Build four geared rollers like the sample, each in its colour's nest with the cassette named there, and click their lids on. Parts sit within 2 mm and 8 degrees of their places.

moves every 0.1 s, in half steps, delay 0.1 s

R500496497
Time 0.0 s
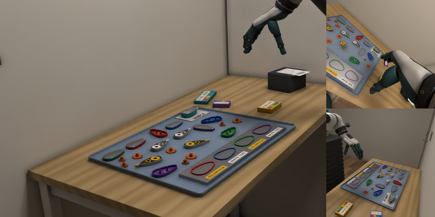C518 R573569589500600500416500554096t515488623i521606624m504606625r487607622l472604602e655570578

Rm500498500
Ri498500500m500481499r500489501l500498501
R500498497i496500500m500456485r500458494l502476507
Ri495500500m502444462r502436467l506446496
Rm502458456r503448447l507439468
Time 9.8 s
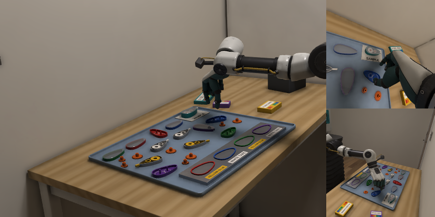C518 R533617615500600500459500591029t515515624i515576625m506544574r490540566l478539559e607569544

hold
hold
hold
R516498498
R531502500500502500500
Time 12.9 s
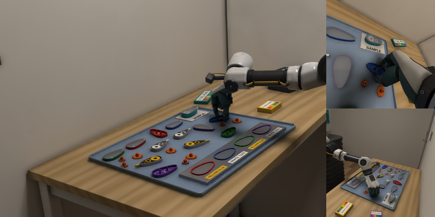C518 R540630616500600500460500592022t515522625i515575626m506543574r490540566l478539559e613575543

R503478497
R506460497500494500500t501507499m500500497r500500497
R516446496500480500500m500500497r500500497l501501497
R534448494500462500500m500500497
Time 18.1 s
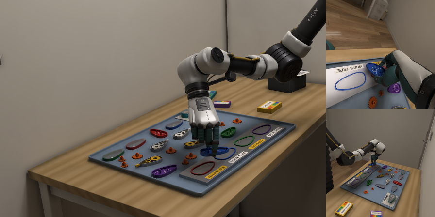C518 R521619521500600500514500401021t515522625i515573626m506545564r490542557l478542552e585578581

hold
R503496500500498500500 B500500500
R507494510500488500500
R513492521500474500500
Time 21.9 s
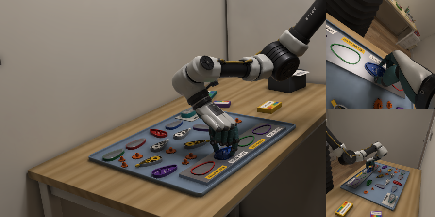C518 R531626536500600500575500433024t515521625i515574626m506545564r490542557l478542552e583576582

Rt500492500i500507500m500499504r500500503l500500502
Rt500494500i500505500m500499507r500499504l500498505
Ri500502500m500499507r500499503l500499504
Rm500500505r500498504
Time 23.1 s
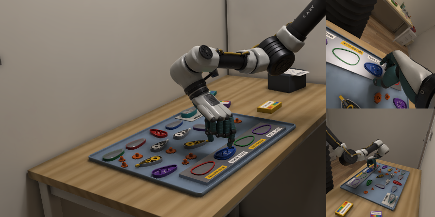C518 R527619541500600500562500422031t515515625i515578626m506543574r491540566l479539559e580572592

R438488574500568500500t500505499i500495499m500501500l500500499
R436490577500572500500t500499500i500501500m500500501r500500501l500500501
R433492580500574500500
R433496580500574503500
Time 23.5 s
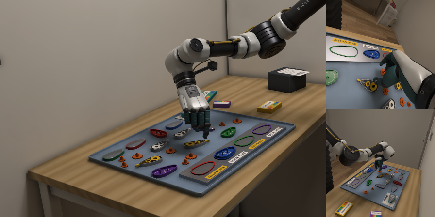C518 R514618557501600500517500402028t515517624i515577625m506543574r490540566l479539559e579560609

R433498580500576503500
R433498580501576501500
R433498580500574500500
R434500578501574501500
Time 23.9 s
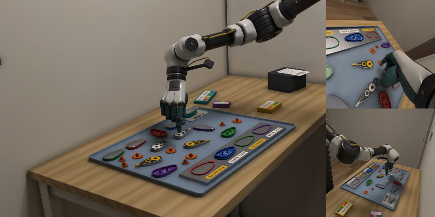C518 R499618573501600500465500406029t515516624i515577625m506543574r490540566l479539560e580551619

R437502575501570501500
R443504570501566501500
R455504554500552503500
R469504537501538501500
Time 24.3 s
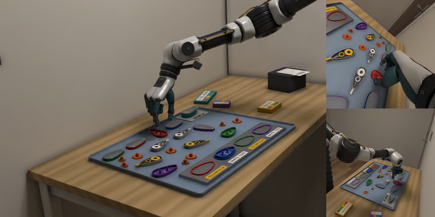C518 R487619588500600499427500431029t515516624i515577625m506543574r490540566l479539560e580550620

R486502517501520501500
R497500503
hold
hold
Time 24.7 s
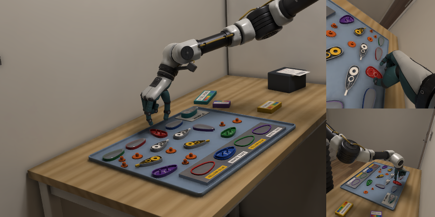C518 R485619590500600500421500438029t515516624i515577625m506543574r490540566l479539560e580551619

hold
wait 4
R500514497
R499530496
R500540494
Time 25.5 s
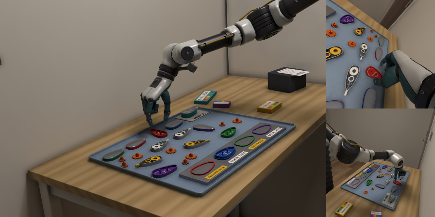C518 R485622590500600500422500438029t515516624i515577625m506543574r490540566l479539560e580554616

R501536496
R504528499
R504518499t500505500i500495500
R503508500
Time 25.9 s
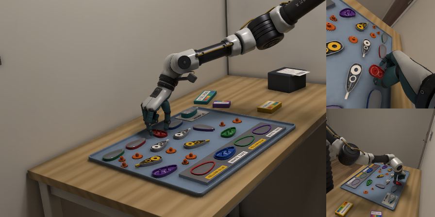C518 R485629590500600500422500438029t515516624i515577625m506543574r490540566l479539560e580559612

R503502500500498500500i500495500
Rt500504500i500495500
hold
Rt499504500i500494500
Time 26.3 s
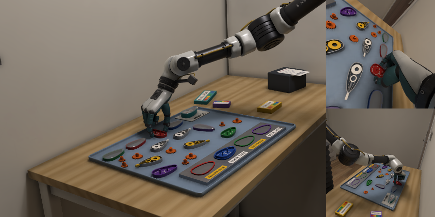C518 R485630590499600500422499437023t515521624i515574626m506543574r490540566l479539560e579559611

Rt499504500i500494500
Rt500501500i501496500
R504500501t501505499i501492498m500500498r500500498l500500498
R504500501501502499500t501507499i501491498m500500497r500500497
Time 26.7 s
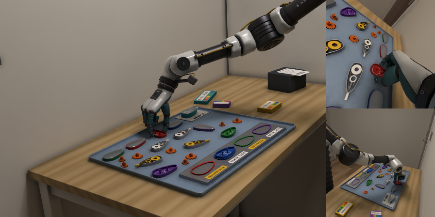C518 R485630590499600499422499437021t515522625i515574626m506543574r490540566l479539559e579559611

Rt501508498i501490498m500500497l501500497
Rm500500497r500500497
R504492499m500500497r500500497l501501498
R504478499t500508499m500500497r500500497l500500498
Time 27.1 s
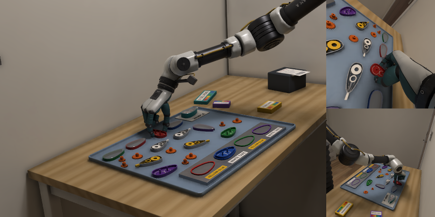C518 R485630590500600500422500438020t516522624i515572625m506543570r490540562l479539556e580559612

R508460494500506500500
R520446483500516500500m500500497r500501497l500500498
R532448467500526500500
R541462456500534500500
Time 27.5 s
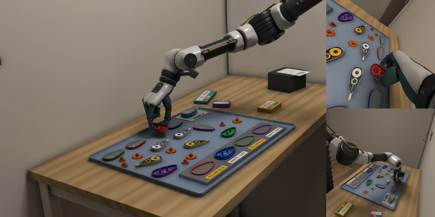C518 R488621587500600500416500446021t515522624i515572625m506543566r491541559l479540554e584553620

R545476452500538500500m500501498r499501499l500501499
R549484444500544500500
R557490436500554500500
R564492429500562500500
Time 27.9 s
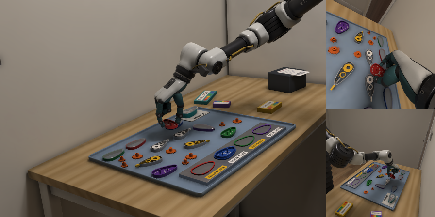C518 R498618576500600500404500474021t515522624i515572625m506544565r490541558l478541553e591558623

R569494422500566500500
R570494417500568500500
R571496416500570500500
R573498417500570500500
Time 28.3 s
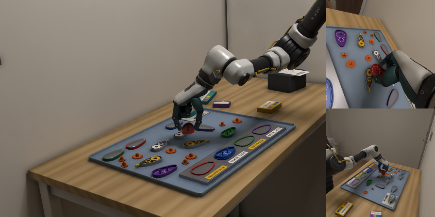C518 R512617560499600500402499521021t515522624i515572625m506544564r490541558l478541553e603581600

R570502420501566499500
R564504426501560499500
R550506440501546499500
R534506460501530499500
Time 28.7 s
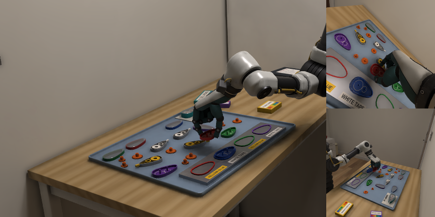C518 R525618545499600500419499559021t515522624i515572625m506544564r490541558l478541553e613591570

R515502481501514499500
R506500494
hold
hold
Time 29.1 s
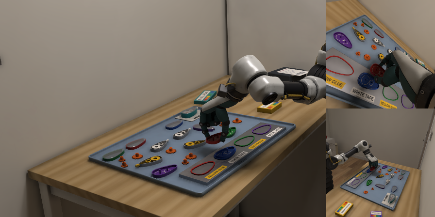C518 R526619543500600500423500564021t515522624i515572625m506544564r490541558l478541553e614591565

Rt502508499r500501499l500500499
hold
hold
R500498500
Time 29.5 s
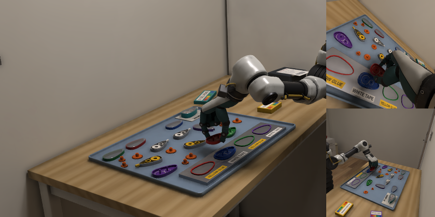C518 R526619543500600500423500564021t516522625i515572625m506544564r490542557l478541552e614591565

hold
hold
hold
B501501500
B508504500
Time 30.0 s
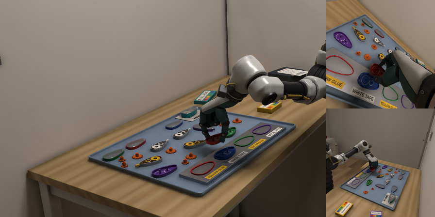C518 R526619543500600500423500564021t516522625i515572625m506544564r490542557l478541552e614591565

B519509501
Rt500508498i501492499 B530515501
B537519501
B541521501
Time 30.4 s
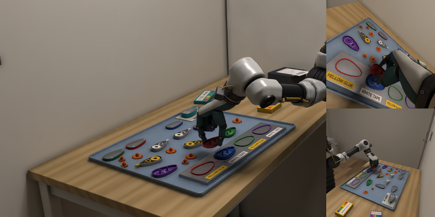C518 R521619531500600500423500564021t516522624i515572626m506544564r490542557l478541552e608591553

B539520501
B533517501
B524512501
B512506500
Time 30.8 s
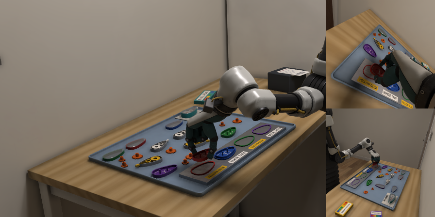C518 R514619515500600501423500563021t516522624i515572626m506544564r490542557l478541552e602591539

hold
hold
hold
hold
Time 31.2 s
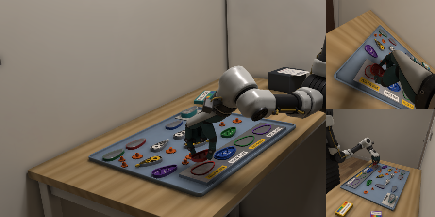C518 R514619516500600500423500563021t516522624i515572626m506544564r490542557l478541552e601591538

hold
hold
hold
hold
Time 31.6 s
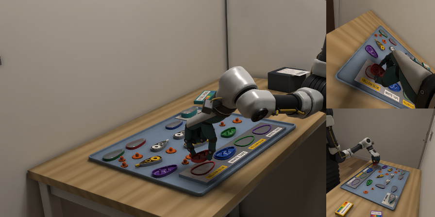C518 R514619515500600500423500563021t516522624i515572626m506544564r490542557l478541552e601591538

R503498500t499508499
R503510500
R503524500
R503528500
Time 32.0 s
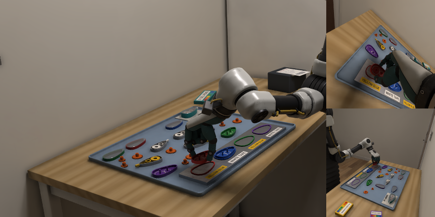C518 R514621515500600500423500563021t515522624i515572626m506544564r490542557l478541552e602591538

R501522499
R501510499
hold
hold
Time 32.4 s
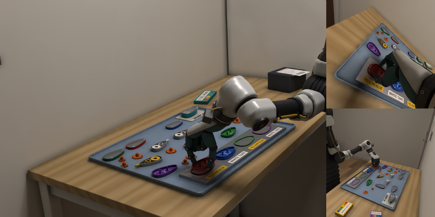C518 R514625515500600500423500563021t515522624i515572626m506544564r490542557l478541552e603592538

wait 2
R501498499
R500500497
R500502497
R500504497
R501504499
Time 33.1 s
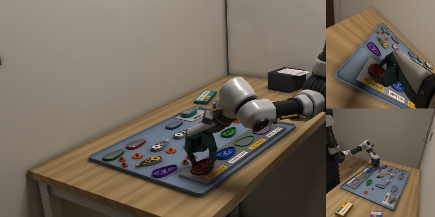C518 R514626515500600500423500563021t515522624i515572626m506544564r490542557l478541552e603592538

R501502499
R500500500t502508499
hold
R501498499
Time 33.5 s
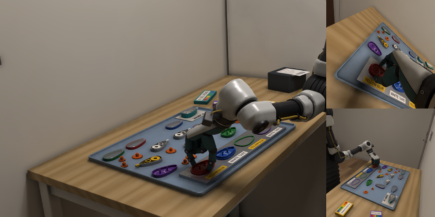C518 R514626515500600500423500563021t516522625i515572626m506544564r490542557l478541552e603592538

hold
hold
Rt500506499i500494499
Rt500502500i500498500
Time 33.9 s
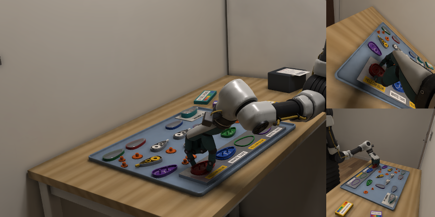C518 R514627515500600500423500563021t516522625i515572626m506544564r490542557l478541552e603592538

Rt500499500i500501500
Rt500497500i500503500
Rt500495500i500505500
Rt500492500i501508500m500499504r500499504l500499503
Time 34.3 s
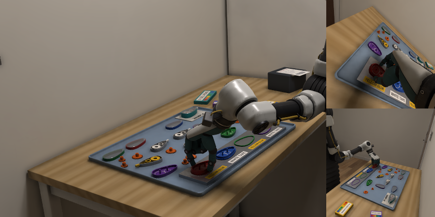C518 R514627515500600500423500563026t516519625i515575626m506544564r490542557l478541552e603592538

Rt499494500i500505500m500500506
Rm500499507
Rm500500506r500498504l501498503
Rl501499503
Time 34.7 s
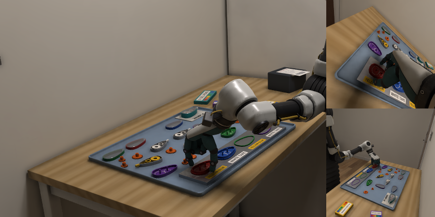C518 R514627515500600500423500563033t515513625i515580626m506543572r490541561l478539555e603592538

R503494500r500499503l501499503
R503480500r500500502
R499464501l500500502
R487460507i500499500r500501502
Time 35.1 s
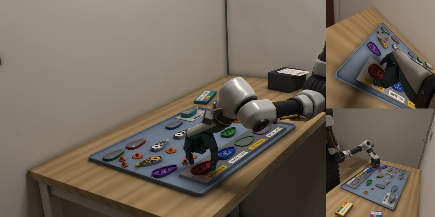C518 R514623515500600500423500563034t515513625i515580626m506543574r490540565l479538559e602591538

R473468519t500506500i500494500l500501501
R455476534500502500500t500512500i500488500
R441482546t500512500i500487500
R428486553t500512500i501488500
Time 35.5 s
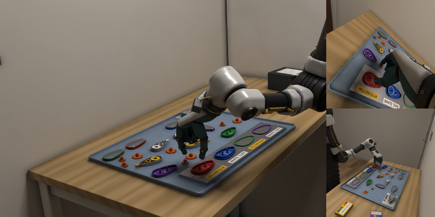C518 R505619522500600500423500564019t515523625i515570626m506543574r490540566l478539560e593589544

R423490556t500505499
R421492557t500505499
R423496559i500495499r500500499
R423496559t500506499i500492498m500500498r500500497l501500498
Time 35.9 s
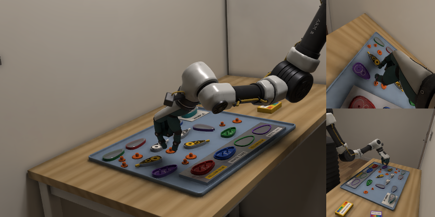C518 R489618533500600500423500564008t515530624i516562626m506543574r490540566l478539560e580583553

R424498557500502500500t500499500i500498499m500500501r500499500l501500500
R427500554t500500501i500503500r500500501
R431502550l500500501
R448502539t500501500
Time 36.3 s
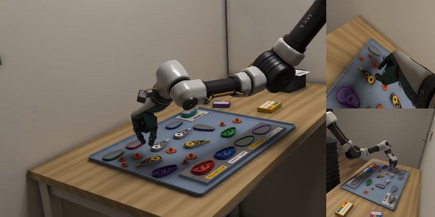C518 R474619545501600500424501565007t515530625i516561625m506544575r490540566l479539559e569576555

R465502527
R485500513
hold
hold
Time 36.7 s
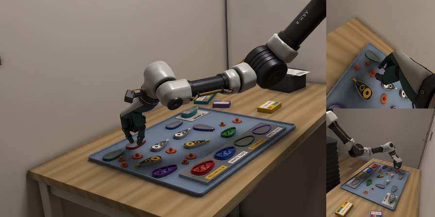C518 R468619549501600500424501565006t515532624i516562625m506544575r490540566l479539560e566573554

hold
hold
R503512500
R503528500500502500500
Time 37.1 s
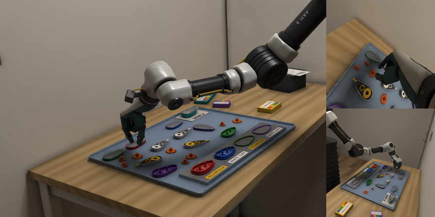C518 R469620549500600500424500565006t515532624i516562625m506544575r490540566l479539560e566573554

R503536500
R501532499
R503526500
R503516500t500504500i500497500
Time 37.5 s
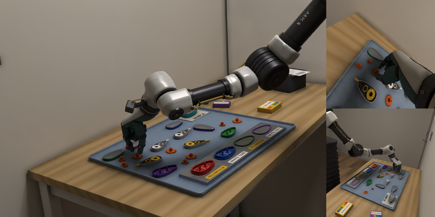C518 R469628549501600500424501565006t515532624i516562625m506544575r490540566l479539560e567574551

R503506500
Rt500504500i500497500
Rt499504500i500496500
hold
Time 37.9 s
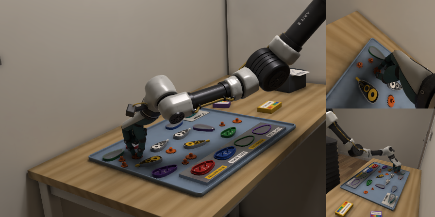C518 R469629549500600500424500565001t515536624i516559625m506544575r490540566l479539560e567574551

Rt500501500i500499500
Rt501504498i501496498m500500497r500500498l500500498
Rr500500497
R503490500t501506498i501495498m500500497l501500497
R503474500t500506499m500500497r500500497
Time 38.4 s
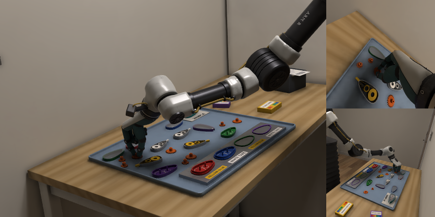C518 R469629549501600500424500565000t515537624i516558625m506544572r490540564l478539558e567574551

R508460494i500495499m500500497r500500497l501501498
R520452486t500505499m500500497l500500498
R539454471
R556462457m500500497r500501498l500501498
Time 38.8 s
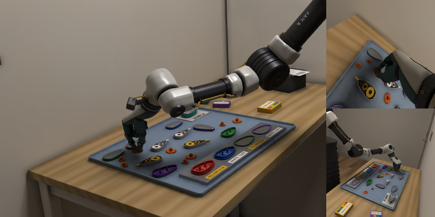C518 R471622547500600500424500565000t515537624i516558625m507544569r490540561l479540555e569575554

R570476446
R576486440
R577494439
R579498437500500500500
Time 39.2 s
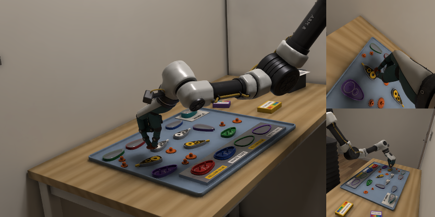C518 R485618536500600500424500565000t515537624i516558625m507544566r490541559l479541554e578582552

R577498439
R580500438
R577500439
R574502441
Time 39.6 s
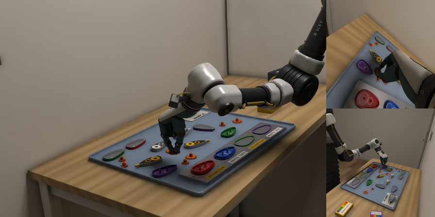C518 R500618523500600500424500565000t515537624i516558625m507544566r490541559l479541554e591588543

R562504451
R546510464
R528512477
R514510489
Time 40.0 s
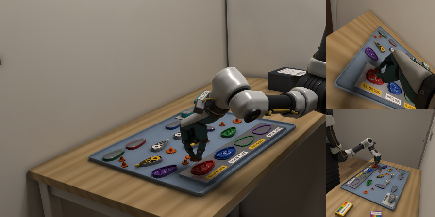C518 R512620514500600500424500566000t515537624i516558625m507544566r490541559l479541554e600591536

R503506497
hold
hold
hold
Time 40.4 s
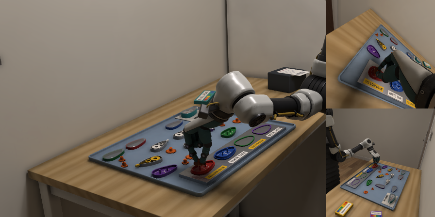C518 R512621514500600500424500565000t515537624i516558625m507544566r490541559l479541554e600591536

R503498500
R501500499
R501502499
R500502497
R501504499
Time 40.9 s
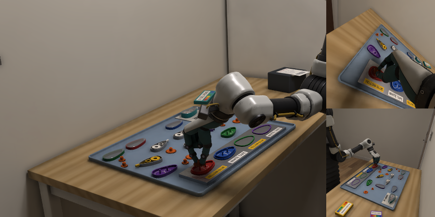C518 R512622513500600500424500565000t515537624i516558625m507544566r490541559l479541554e600591536

R501506499
R503508500
R501508499
R501506499
